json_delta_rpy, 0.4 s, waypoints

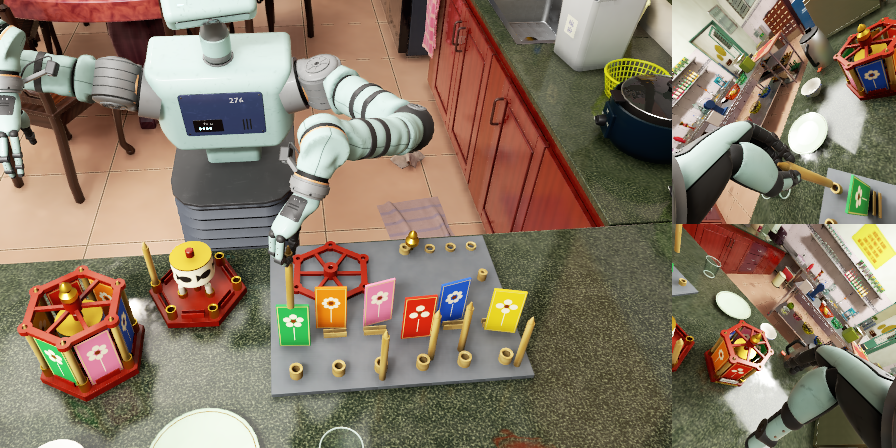R 387 -340 354, 0 0 -100, 100 0 0, 81, tips 13 -10 103, 18 89 104, 3 90 105. L 620 138 291, -1 1 -100, -81 59 1, 7, tips 13 -29 104, 19 -49 103, 4 -48 101. Base. Camera 1349 159 1036, -73 6 -68, 8 100 0

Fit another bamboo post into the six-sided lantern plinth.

{"right": {"position": {"x": 0.0, "y": -0.1, "z": 0.0}}, "left": {"position": {"x": -99.5, "y": -98.2, "z": 28.9}, "rotation": {"roll": 0.1, "pitch": 2.0, "yaw": 1.5}, "grip": 0.00, "thumb": {"thumb_x": 0.1, "thumb_y": -9.8, "thumb_z": -3.0}, "index": {"index_x": -1.2, "index_y": 4.3, "index_z": -1.4}, "middle": {"middle_x": 0.4, "middle_y": 4.6, "middle_z": -2.5}}, "base": {"forward": 0.2, "left": 0.0, "turn_left": 0.0}}
